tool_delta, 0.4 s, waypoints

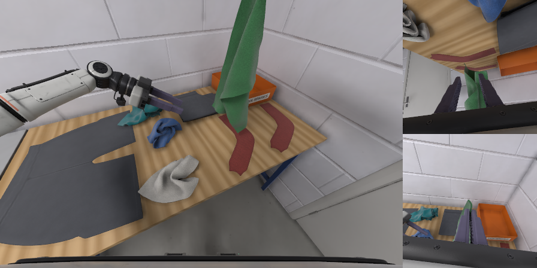R 139 -9 464, -29 51 81, 94 0 34, 4. L -88 321 435, 84 53 11, -13 0 99, 44. Base. Head 0 48. Camera 1327, 0 74 67, 100 0 0

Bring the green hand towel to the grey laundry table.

R498495496509500495496 L501494500503498501500
